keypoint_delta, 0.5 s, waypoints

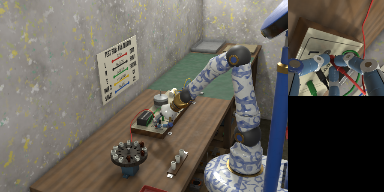R 18 797 1423, -61 73 32, -66 -68 32, 12, tips 0 -20 146, 10 0 143, -11 2 144. Base. Camera 866, -2 41 91, 100 6 0

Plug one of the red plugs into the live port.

R500501499492492504508508497t500499501i482498490m519497490 B500500500
